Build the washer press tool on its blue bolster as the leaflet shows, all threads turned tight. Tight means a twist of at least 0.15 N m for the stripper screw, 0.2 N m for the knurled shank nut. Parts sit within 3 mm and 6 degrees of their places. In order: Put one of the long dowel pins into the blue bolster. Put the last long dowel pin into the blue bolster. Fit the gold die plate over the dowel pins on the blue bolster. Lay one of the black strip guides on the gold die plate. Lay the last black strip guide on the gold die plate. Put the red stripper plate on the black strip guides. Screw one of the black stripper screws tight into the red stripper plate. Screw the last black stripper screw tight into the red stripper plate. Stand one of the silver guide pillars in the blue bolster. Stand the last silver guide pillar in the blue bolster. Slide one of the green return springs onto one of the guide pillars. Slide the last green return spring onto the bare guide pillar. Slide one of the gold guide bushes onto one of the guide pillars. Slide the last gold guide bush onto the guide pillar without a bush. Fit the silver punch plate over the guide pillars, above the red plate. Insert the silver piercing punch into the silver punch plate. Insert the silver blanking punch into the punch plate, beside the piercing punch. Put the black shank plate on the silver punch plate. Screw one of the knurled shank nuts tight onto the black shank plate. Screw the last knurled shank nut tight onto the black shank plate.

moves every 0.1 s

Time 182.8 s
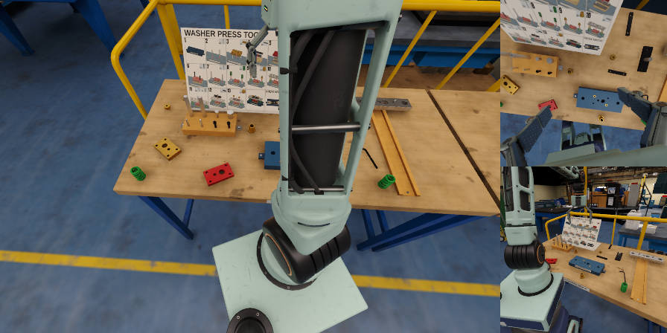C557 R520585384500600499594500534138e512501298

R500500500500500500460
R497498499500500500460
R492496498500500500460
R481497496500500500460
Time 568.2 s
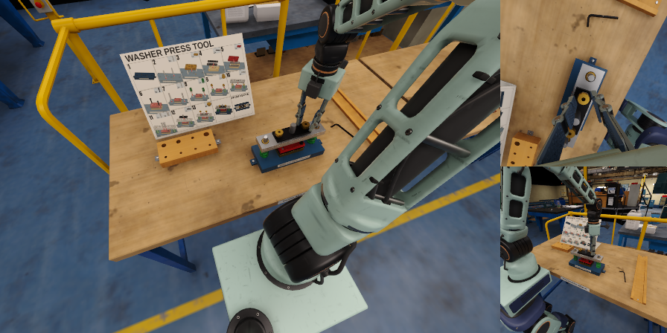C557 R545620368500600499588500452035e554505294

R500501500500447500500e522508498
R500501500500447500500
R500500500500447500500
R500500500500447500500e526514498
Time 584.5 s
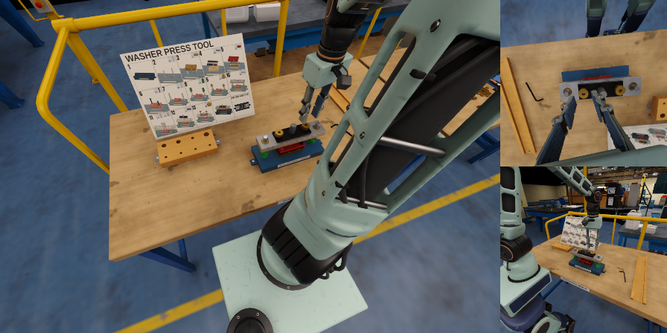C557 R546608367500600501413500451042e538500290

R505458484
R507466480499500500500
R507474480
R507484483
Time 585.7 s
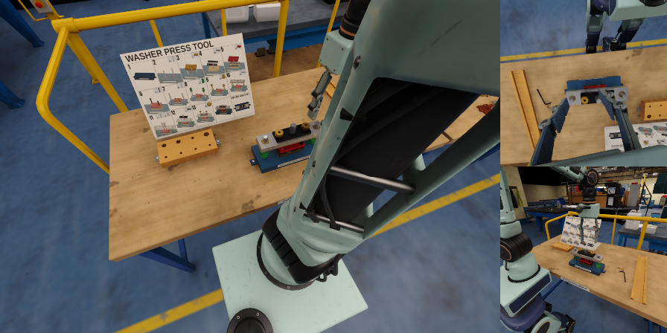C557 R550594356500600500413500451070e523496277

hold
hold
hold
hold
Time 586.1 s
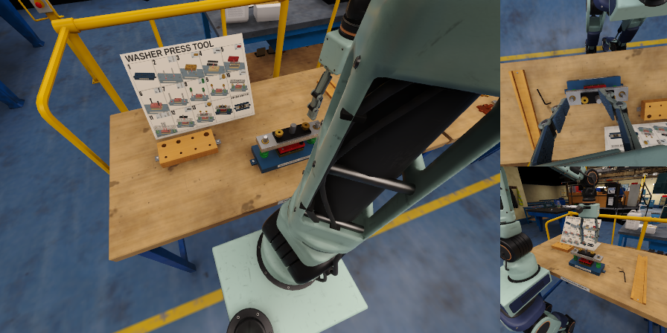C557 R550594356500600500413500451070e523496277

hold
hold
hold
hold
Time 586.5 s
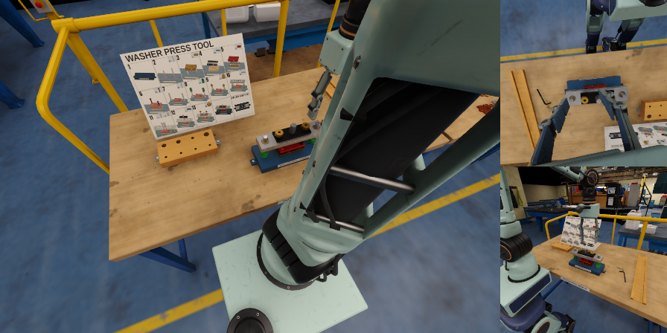C557 R550594356500600500413500451070e523496277

done
